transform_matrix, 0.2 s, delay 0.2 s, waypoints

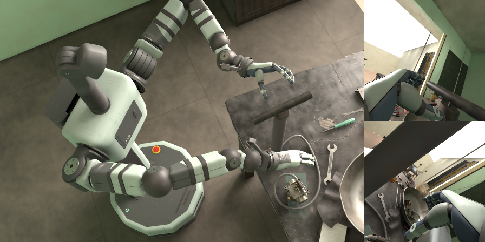R 688 105 1153, 35 13 -93, 77 53 36, 77, tips 13 -4 105, 18 84 105, 3 87 105, -10 86 102. L 565 241 1362, 74 -67 -7, -64 -67 -39, 75, tips 12 5 104, 17 -83 106, 3 -83 105, -11 -84 102. Camera 717 -360 2584, -28 30 -91, 90 41 -15
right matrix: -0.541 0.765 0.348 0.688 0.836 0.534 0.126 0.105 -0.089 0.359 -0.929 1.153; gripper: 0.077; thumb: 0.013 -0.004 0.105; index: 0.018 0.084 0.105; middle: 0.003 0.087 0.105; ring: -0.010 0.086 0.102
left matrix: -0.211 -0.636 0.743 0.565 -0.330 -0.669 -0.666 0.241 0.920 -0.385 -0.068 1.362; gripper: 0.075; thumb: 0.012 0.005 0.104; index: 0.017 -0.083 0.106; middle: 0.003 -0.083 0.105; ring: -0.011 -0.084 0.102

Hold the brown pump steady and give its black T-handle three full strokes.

right matrix: -0.513 0.799 0.314 0.678 0.857 0.453 0.247 0.105 0.055 0.396 -0.917 1.156; gripper: 0.062; thumb: 0.013 0.007 0.107; index: 0.018 0.077 0.107; middle: 0.003 0.083 0.106; ring: -0.010 0.087 0.102
left matrix: -0.300 -0.581 0.756 0.573 -0.449 -0.614 -0.649 0.248 0.842 -0.534 -0.077 1.369; thumb: 0.013 0.005 0.104; index: 0.017 -0.082 0.106
